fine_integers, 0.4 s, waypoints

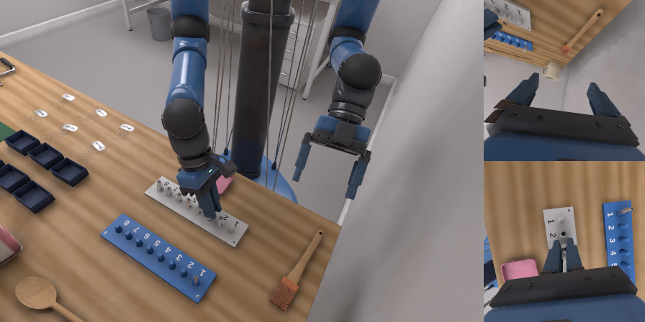R 525 -105 47, 28 28 -92, 90 -42 14, 13. L 534 107 185, 73 -22 -65, 26 97 -4, 94. Base. Camera 870 -71 593, -68 4 -74, -5 99 9
52546,-10498,4724,-25056,-16361,-6051,1289,53414,10723,18543,2751,22719,-1809,9400,0,0,0

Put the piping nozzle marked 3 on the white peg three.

52576,-10489,3717,-25108,-16350,-6048,3589,53409,10704,18553,2748,22717,-1815,9400,40,5,0
